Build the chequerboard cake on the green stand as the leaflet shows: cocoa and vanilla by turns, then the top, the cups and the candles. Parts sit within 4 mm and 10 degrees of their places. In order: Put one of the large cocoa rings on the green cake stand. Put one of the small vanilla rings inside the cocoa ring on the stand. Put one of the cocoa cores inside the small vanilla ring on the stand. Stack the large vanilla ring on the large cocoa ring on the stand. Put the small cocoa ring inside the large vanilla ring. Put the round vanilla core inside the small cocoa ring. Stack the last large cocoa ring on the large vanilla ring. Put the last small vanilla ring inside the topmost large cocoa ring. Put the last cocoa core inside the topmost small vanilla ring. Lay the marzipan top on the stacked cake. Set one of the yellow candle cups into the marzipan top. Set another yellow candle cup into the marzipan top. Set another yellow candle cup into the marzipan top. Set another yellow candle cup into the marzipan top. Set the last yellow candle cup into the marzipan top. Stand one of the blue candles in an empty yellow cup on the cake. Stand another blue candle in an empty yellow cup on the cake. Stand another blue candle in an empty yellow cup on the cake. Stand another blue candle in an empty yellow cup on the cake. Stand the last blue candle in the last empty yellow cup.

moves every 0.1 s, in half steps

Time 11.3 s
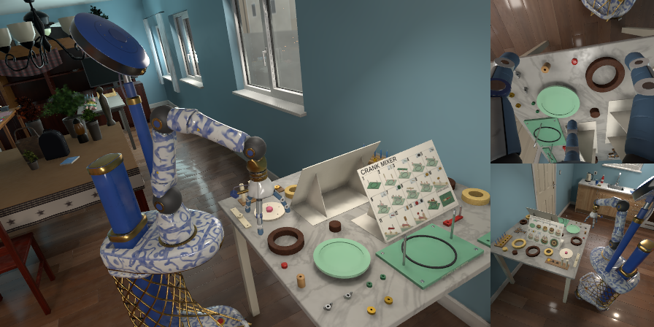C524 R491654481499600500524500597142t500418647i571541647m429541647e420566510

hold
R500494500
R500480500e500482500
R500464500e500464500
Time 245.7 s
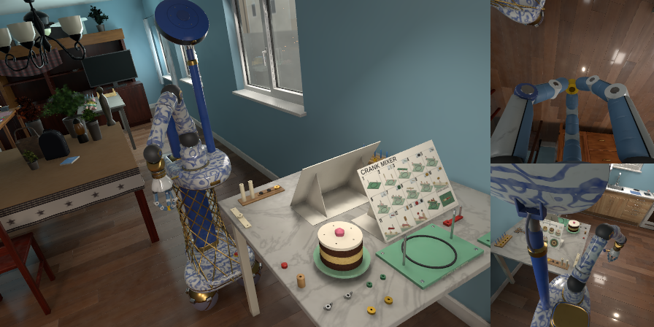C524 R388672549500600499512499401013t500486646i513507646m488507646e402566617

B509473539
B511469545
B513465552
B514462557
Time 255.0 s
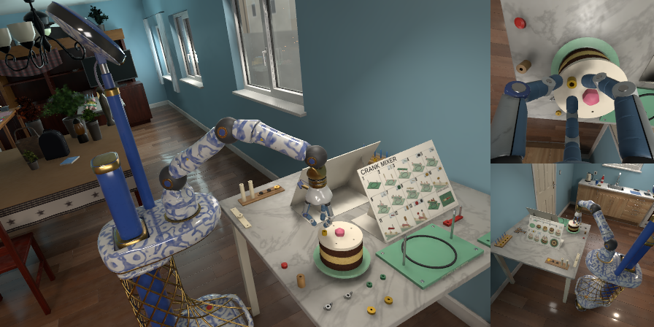C524 R538671490500600500600500506031t500477646i520511646m480512646e469588525

R458478570i501501500m499501500
R452486579
R448486581
R448486583
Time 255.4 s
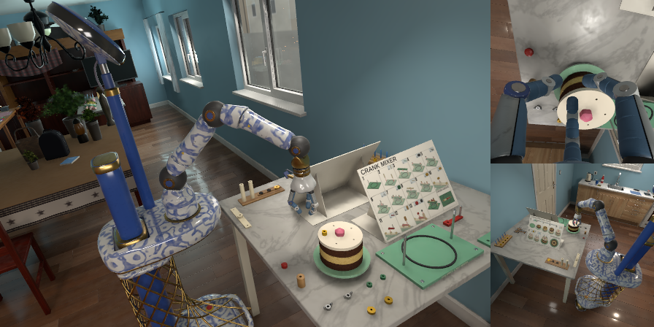C524 R527668507501600499600499506032t500476646i521512646m479512646e459574535

R450488583
R454490577
R459492566
R469492552
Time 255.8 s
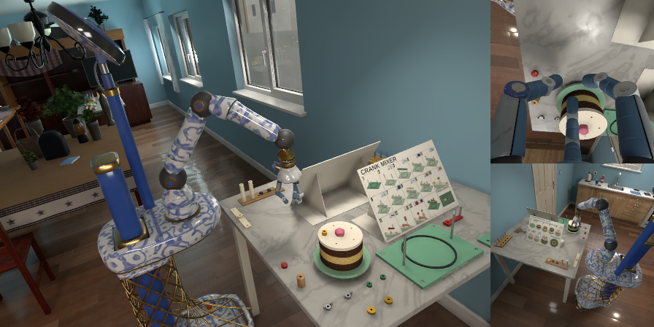C524 R517666522501600499600499506032t500476646i521512646m479512646e449566542

R480494535
R489498519
hold
R500500500502500500500
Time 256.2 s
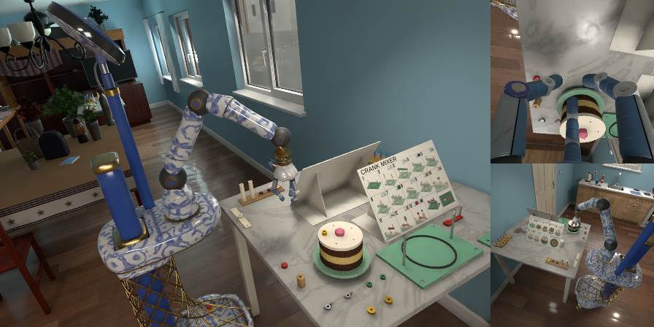C524 R515665526500600500600500506032t500476646i521512646m479512646e446564544

hold
hold
hold
B500502497
B499505493
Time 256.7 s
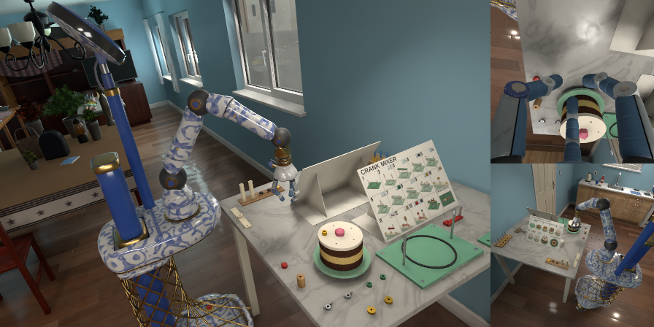C524 R514666525500600500600500505032t500476646i521512646m479512646e446564544

R500498500 B497509488
B496512482
B496516477
B495520472
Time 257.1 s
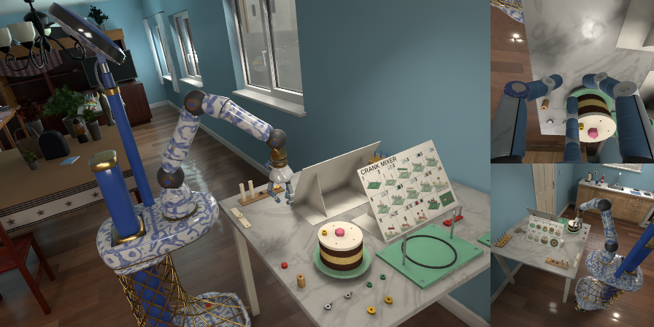C524 R509665522500600500600500499032t500476646i521512646m479512646e442564545

B494523467
B493526462
B492529458
B491533453
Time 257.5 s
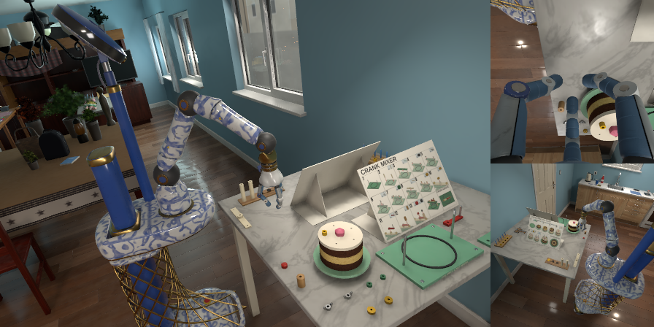C524 R499665518500600500599500487032t500476646i521512646m479512646e436564548

B491536449
B491538446
B490540443
B490543439
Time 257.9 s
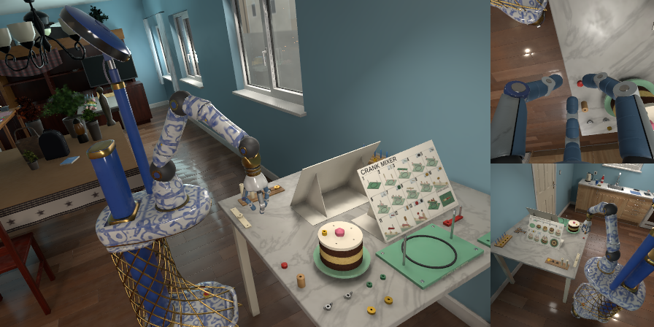C524 R483665513500600500596500471032t500476646i521512646m479512646e426564554

B489545435
B489547433
B489549431
B489549431
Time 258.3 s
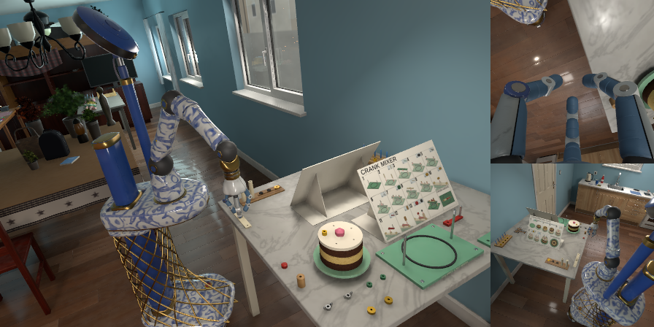C524 R464665511500600500588500452032t500476646i521512646m479512646e417564562

B488551428
B488551428
B488552425
B489552425
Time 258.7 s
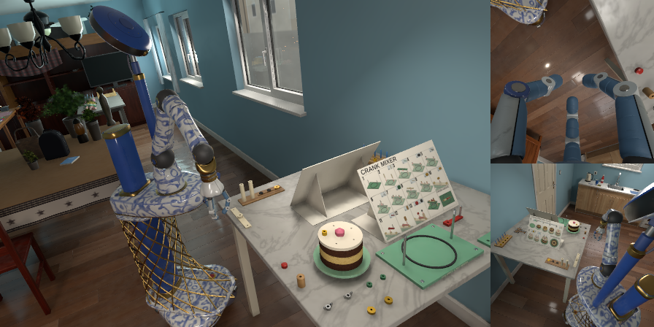C524 R443665514501600500575500434032t500476646i521512646m479512646e408564574

B489551427
B488552427
B488551428
B488550429
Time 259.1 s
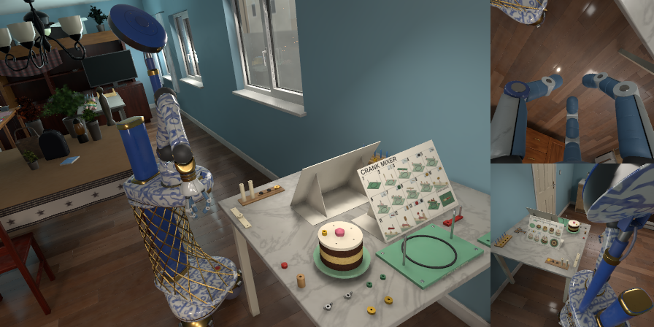C524 R423665521501600500558500419032t500476646i521512646m479512646e402564588

B489549431
B489547433
B489546435
B490544437
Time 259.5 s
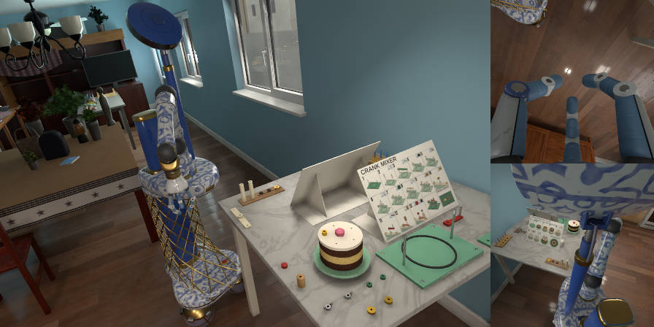C524 R407665532501600500541500409032t500476646i521512646m479512646e400564601

B490541441
B490539445
B491537448
B492534452
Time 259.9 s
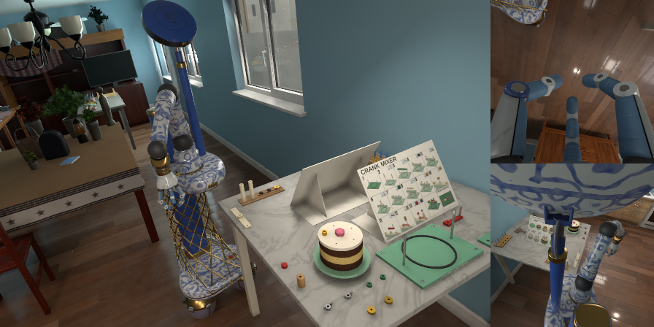C524 R395665542500600500525500403032t500476646i521512646m479512646e400564612

B492531455
B493527460
B494524466
B494521470
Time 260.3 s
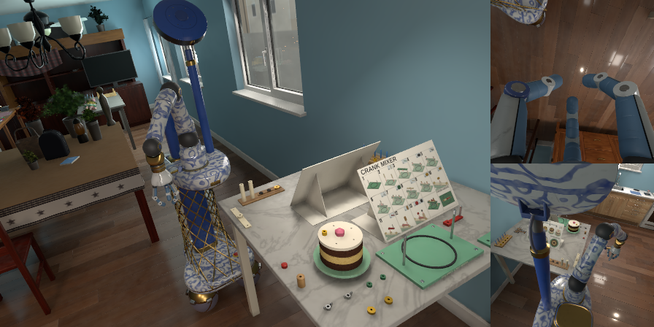C524 R388665551500600500514500401032t500476646i521512646m479512646e401564620

B495518475
B496515479
B497510485
B498506491
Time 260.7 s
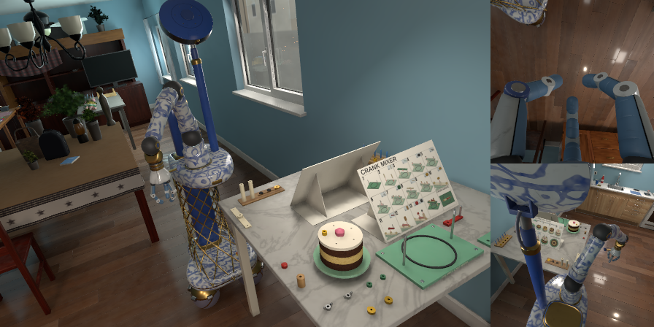C524 R385665555500600500508500400032t500476646i521512646m479512646e402564624

B499503496
hold
hold
hold
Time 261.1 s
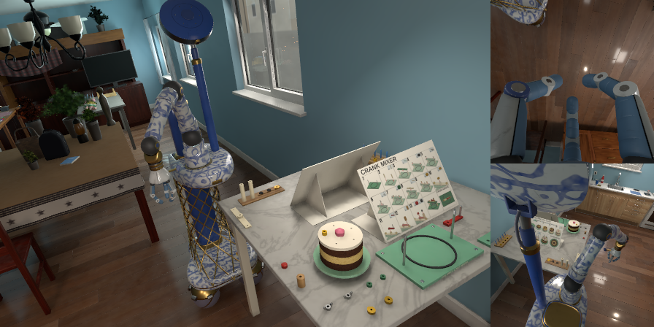C524 R385665555500600500508500400032t500476646i521512646m479512646e402564625

B500501500
B501506500
B502513500
B503521500
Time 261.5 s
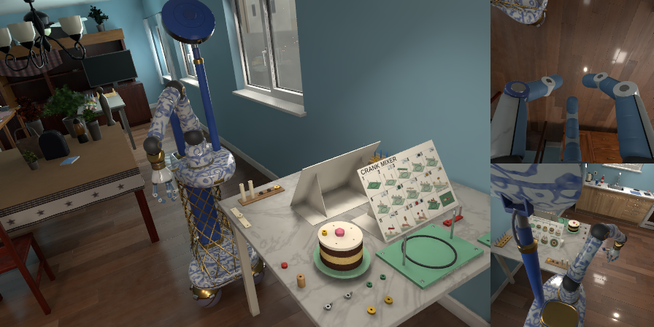C524 R389665557500600500508500400032t500476646i521512646m479512646e405564626

B504529500
B505536500
B505542500
B506547499
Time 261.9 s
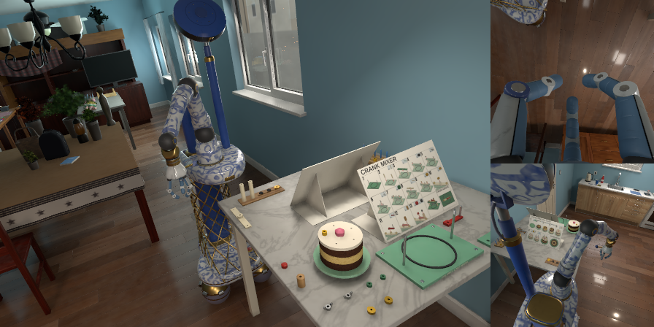C524 R404665562500600500508500400032t500476646i521512646m479512646e419564631

B507552499
B507555500
B508559500
B508561499
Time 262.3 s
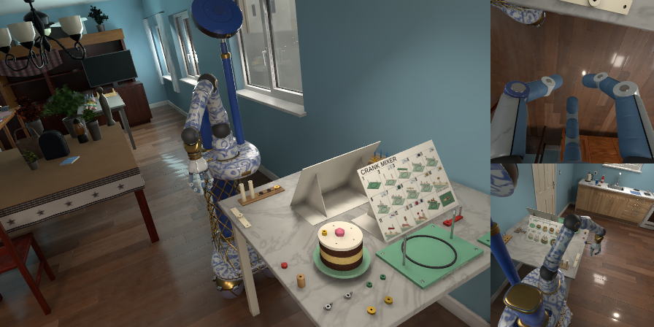C524 R428665570500600500507500400032t500476646i521512646m479512646e442564638

B508560499
B508559500
B508558500
B507555500
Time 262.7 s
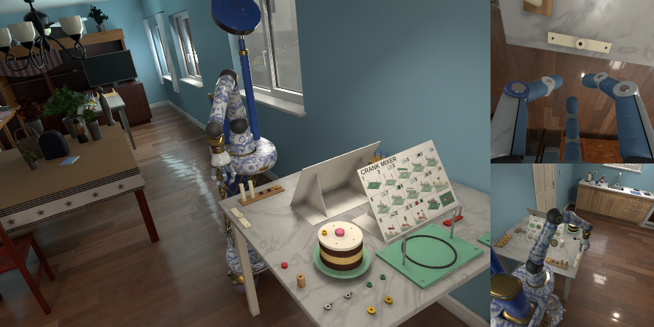C524 R452665578500600500507500400032t500476646i521512646m479512646e467564646

B507551500
B506546500
B505540499
B504534499
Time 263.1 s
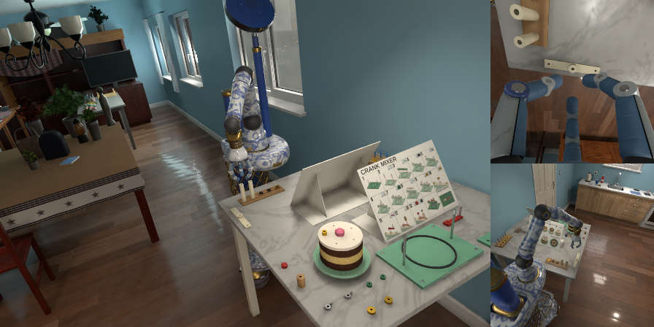C524 R471665584500600500507500400032t500476646i521512646m479512646e486564653

B504527500
B503519500
B501511500
hold
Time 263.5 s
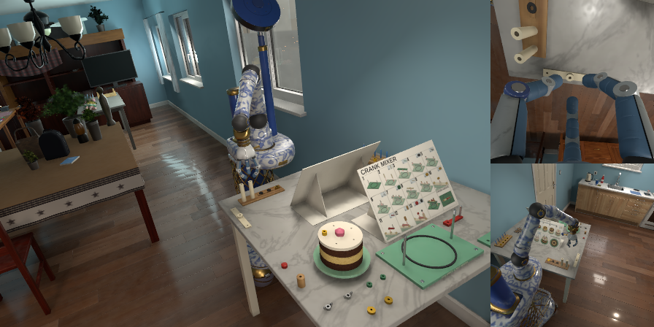C524 R477665587500600500507500400032t500476646i521512646m479512646e495564656

hold
hold
hold
hold
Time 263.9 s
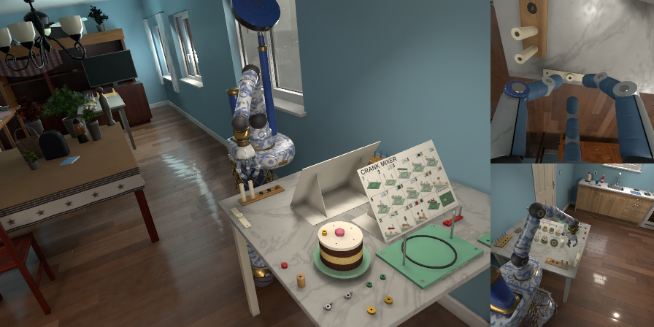C524 R477665587500600500507500400032t500476646i521512646m479512646e495564656

hold
R521504509
R543506520
R564510529
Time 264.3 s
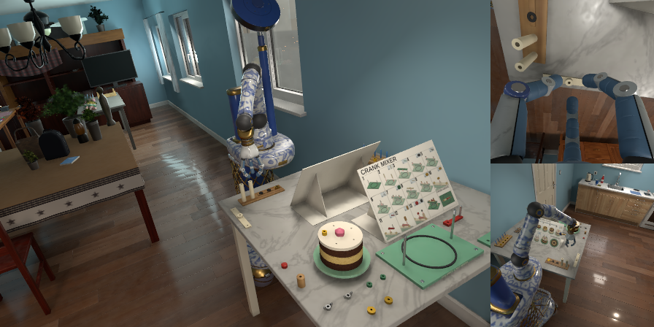C524 R483666590500600499507499400032t500476646i521512646m479512646e496563658

R580514536
R590514541
R596516543
R596516543
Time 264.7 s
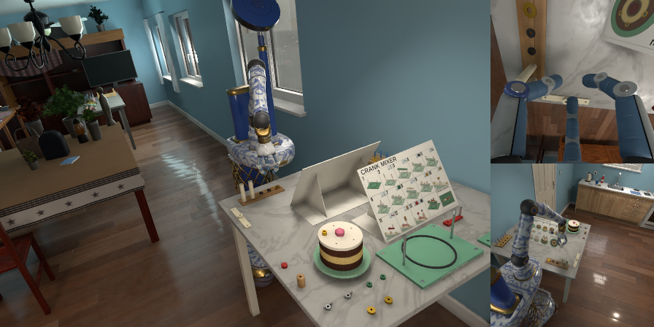C524 R503670599500600499507499400032t500476646i521512646m479512646e502560664

R599516545
R597516545
R596516543
R596516543
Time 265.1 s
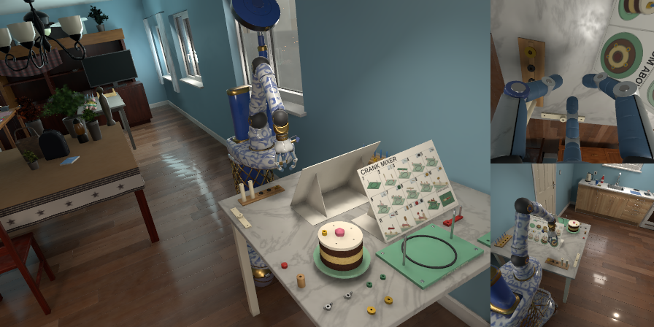C524 R524674609500600499507499400032t500476646i521512646m479512646e508558669

R596516543
R597516545
R596514543
R596514543502500498500
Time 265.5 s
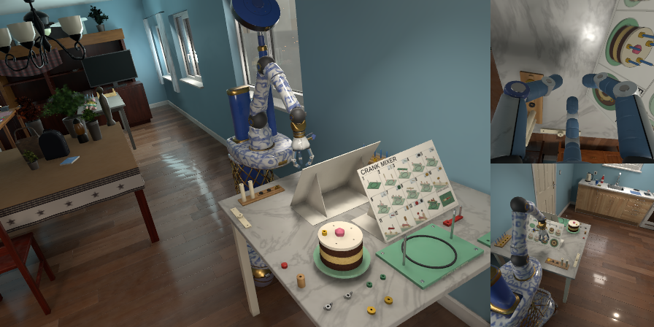C524 R545677619499600499507499400032t500476646i521512646m479512646e515559671

R596516543
R596518543
R597516545
R597516545
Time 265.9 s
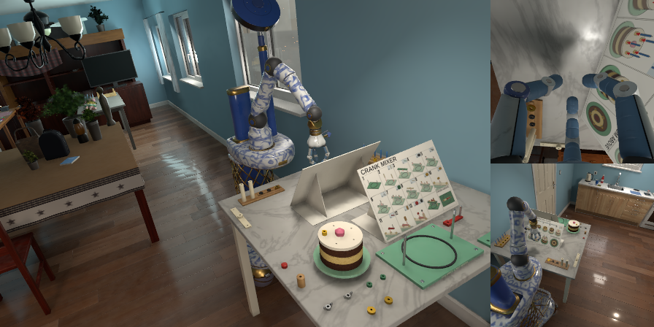C524 R566681629499600500507500400032t500476646i521512646m479512646e524562672

R597516545
R597516545
R597516545
R596516543
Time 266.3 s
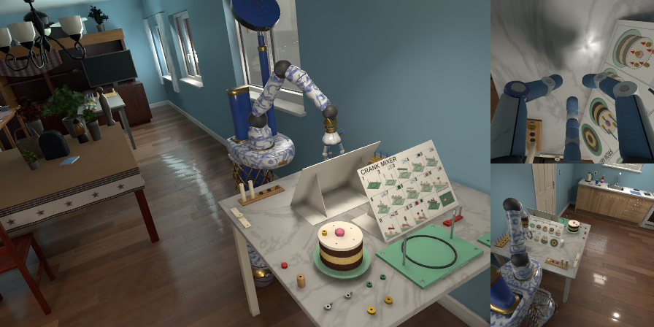C524 R587684639499600500507500400032t500476646i521512646m479512646e536567674

R596516543
R597516545
R597514545
R594514543
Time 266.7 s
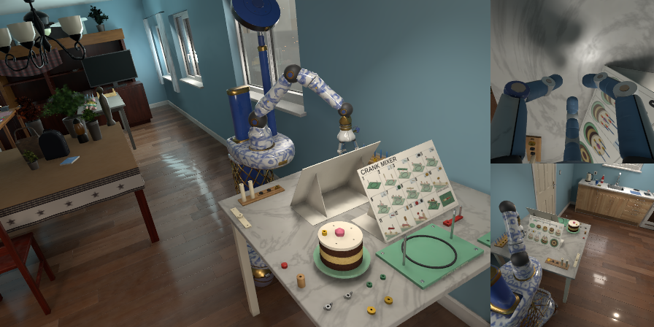C524 R608688649499600500507500400032t500476646i521512646m479512646e548575677

R594516541
R594516543
R596518543
R594518543
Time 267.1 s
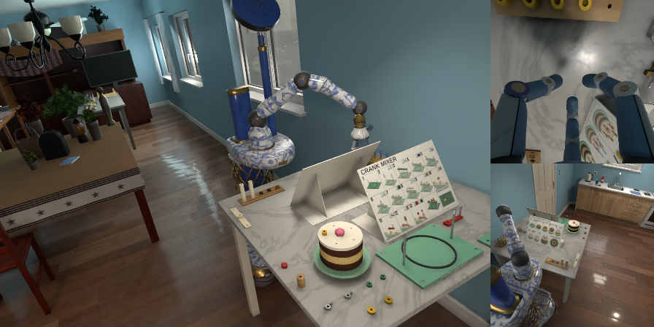C524 R628692659499600500507500400032t500476646i521512646m479512646e560587680

R592522541
R588524539502500498500
R578526534
R557528523
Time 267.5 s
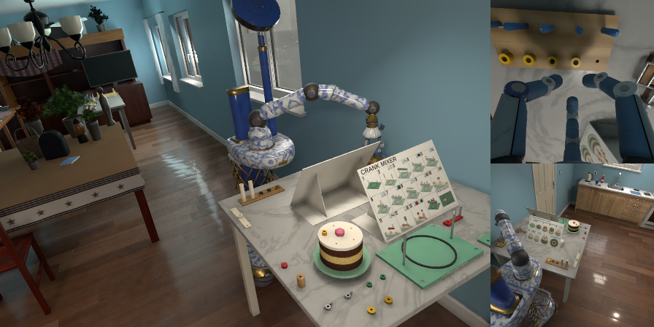C524 R646697667499600500507500400032t500476646i521512646m479512646e571605684

R535528514
R516518505
hold
hold
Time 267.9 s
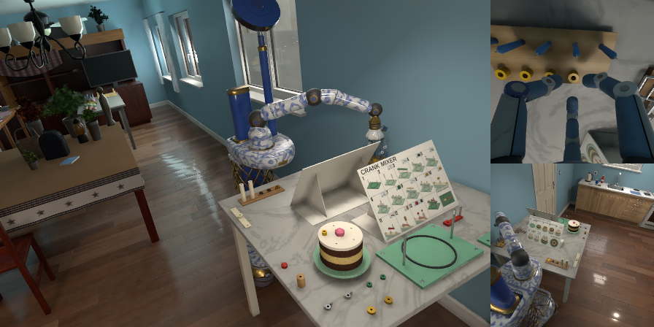C524 R649700669500600500507500400032t500476646i521512646m479512646e574612684

hold
hold
R500512498
R500524498
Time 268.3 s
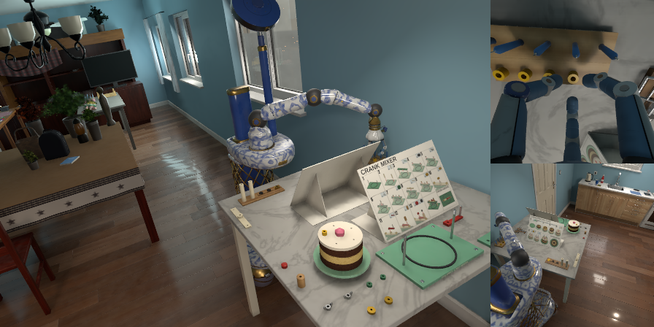C524 R649702668500600500507500400032t500476646i521512646m479512646e574612684

R500534498
R500534500
R500524500
R502512500
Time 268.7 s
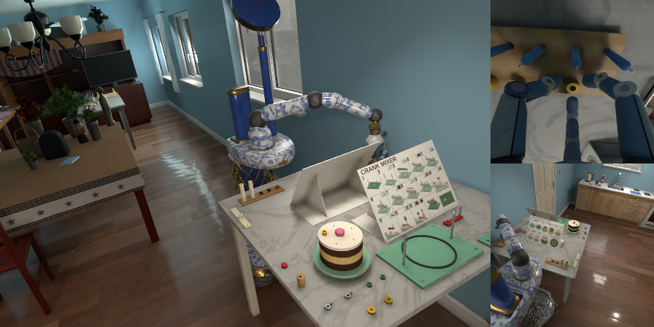C524 R650708668500600500507500400032t500476646i521512646m479512646e575616684

hold
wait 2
Rt500505500i496498500m504497500
Rt500511500i491495500m509495500
Rt500511500i490494500m510494500
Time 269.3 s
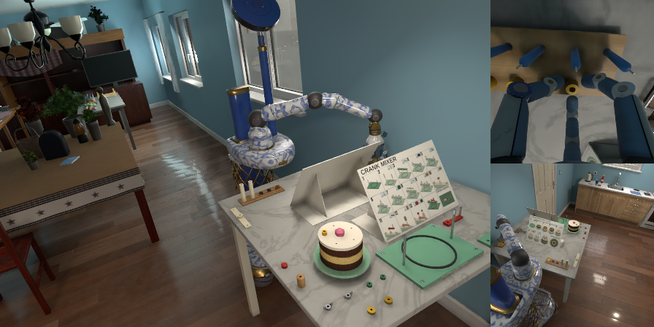C524 R650708668500600500507500400025t500481646i518511646m482510646e575617684

Rt500502499i497498499m503498499
Rt500504498i493496497m507496497
Rt500508496i490494494m510494494
R498490498
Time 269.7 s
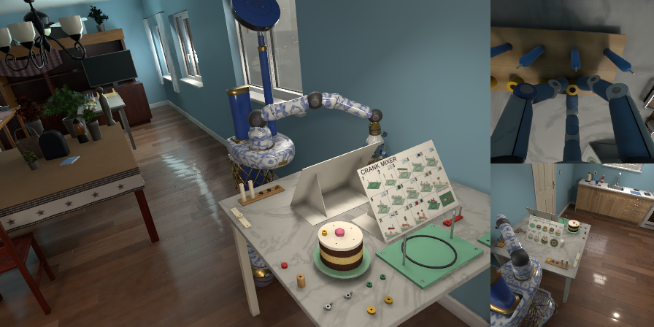C524 R650708668500600500507500400013t500486646i513507646m487507646e575617684

R494474498t500507497
R477462489500498500500
R451464477500494500500
R426468464500492500500
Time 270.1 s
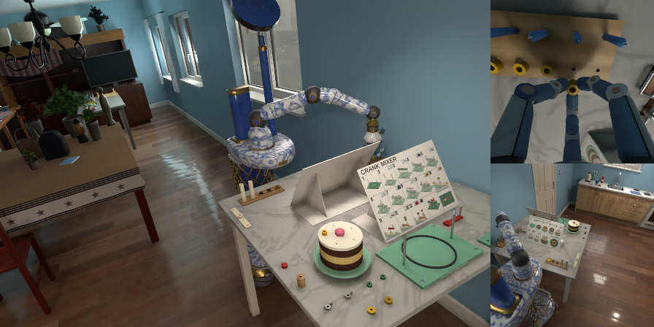C524 R644702665500600500509500400013t500486646i513507646m488507646e572606683

R410474459500492502500
R403476455500492502500
R401478453498490502500
R401480451498490502500
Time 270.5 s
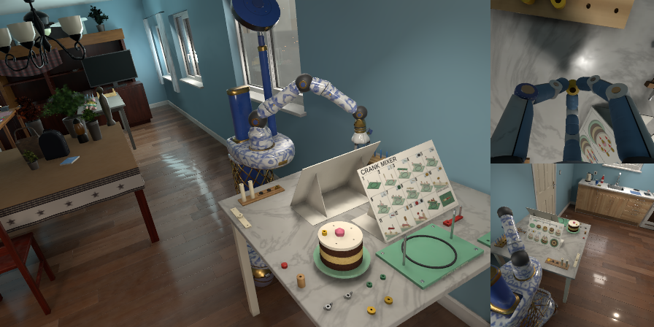C524 R624697656501600500516500401013t500486646i513507646m488507646e560588678

R401482451500492502500
R401482451500492502500
R401482453500490502500
R401484453500490502500
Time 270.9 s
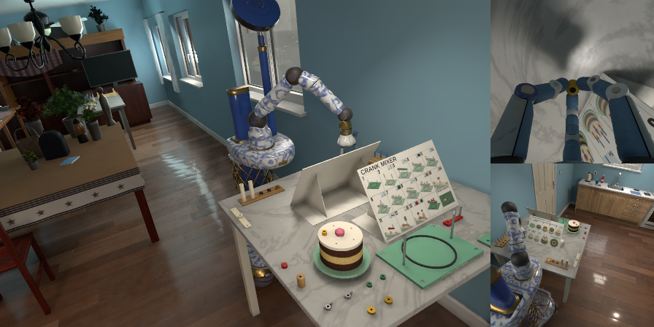C524 R603693645501600500523499403013t500486646i513507646m488507646e548576673

R401484451500492502500
R401482451500492502500
R401482451500490502500
R401482451500490502500
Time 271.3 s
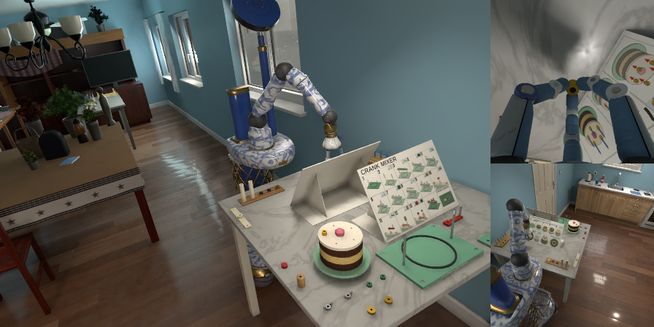C524 R581689634501600500529499404013t500486646i513507646m488507645e535569669

R401482453500490502500
R399482453500490502500
R399482451500492502500
R401482451500492502500
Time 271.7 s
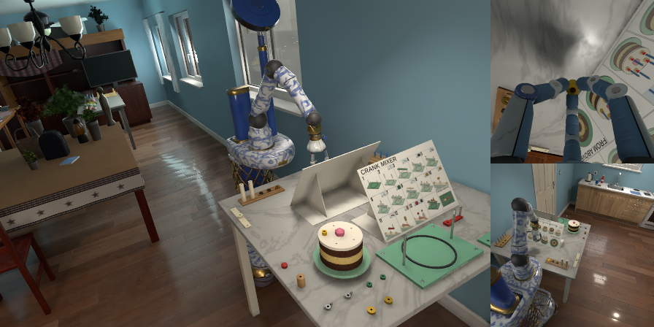C524 R560685624501600500536499407013t500486646i513507646m488507645e523564666

R401482453500490502500
R401482453500492502500
R401482453500492502500
R401482453500490502500
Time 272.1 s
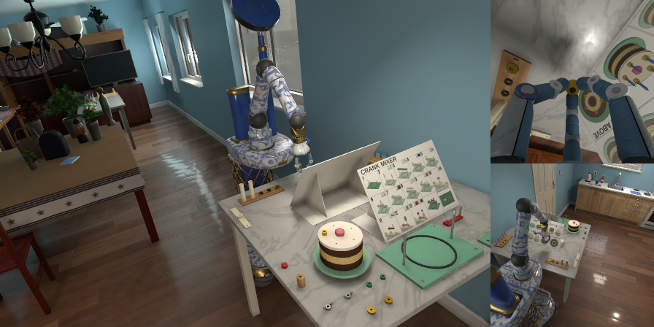C524 R539681613501600500542500409013t500486646i513507646m488507645e512561664

R401482453498490502500
R401482453498492502500
R401482453500492500500
R401484453500490500500
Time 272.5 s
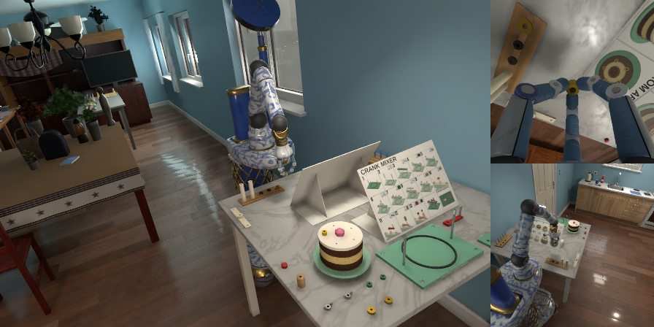C524 R517678602501600500549500413013t500486646i513507646m488507645e504561662

R401484451500490502500
R403482455500492502500
R410484459498492502500
R424486464498494502500
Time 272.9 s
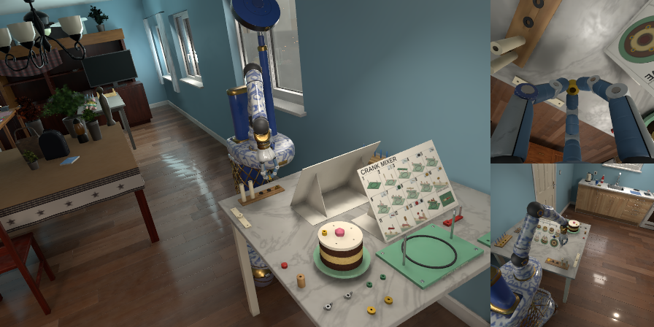C524 R497674592500600500555500416013t500486646i513507646m488507645e496563657

R444490473500496500500
R467494484500496500500
R486498493
hold
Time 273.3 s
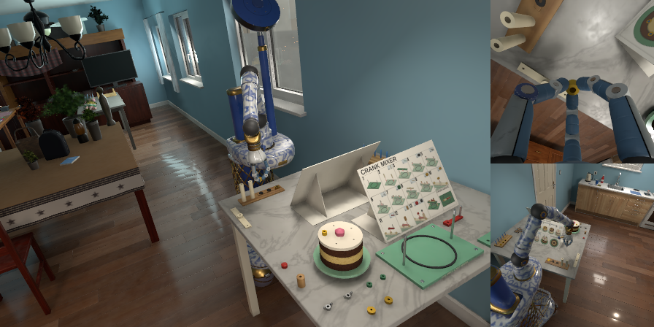C524 R488673588501600500557500418013t500486646i513507646m488507645e493564655

hold
hold
B499497500
Ri490496495m509496496 B498492500
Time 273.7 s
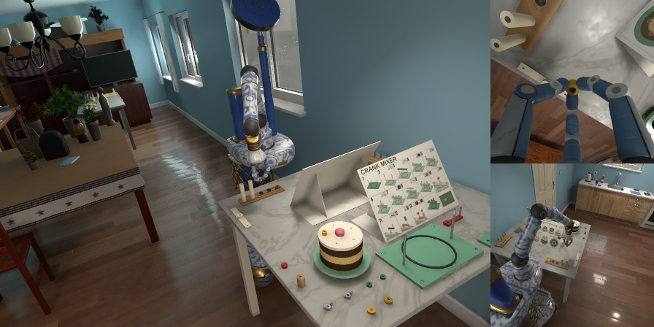C524 R488673588500600500557500418013t500486646i513507646m488507645e492564655

B496486500
B494480500
B492474500
B491469500
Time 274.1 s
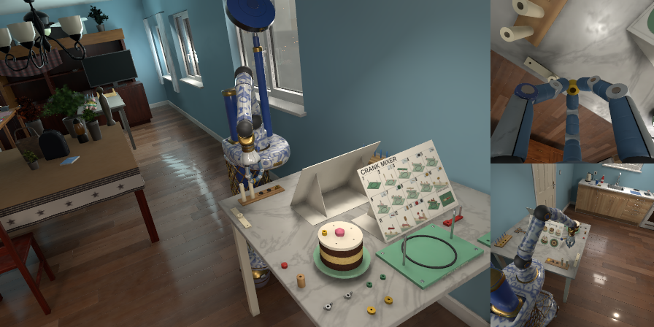C524 R480673586500600500557500418013t500487646i513508646m488508646e484564654

B490465500
B489461500
B487457499
B486455499
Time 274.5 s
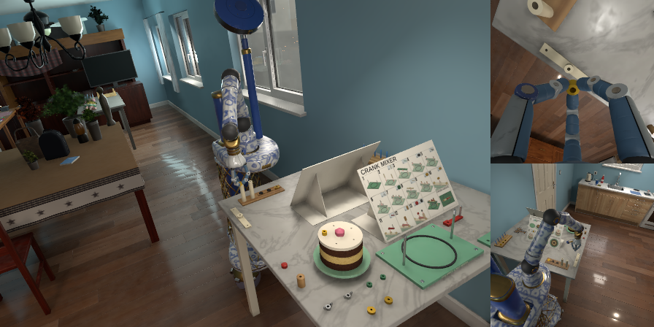C524 R462673583500600500557500418013t500487646i513508646m488508646e466564651

B486454500
B487452500
B486452500
B486452500
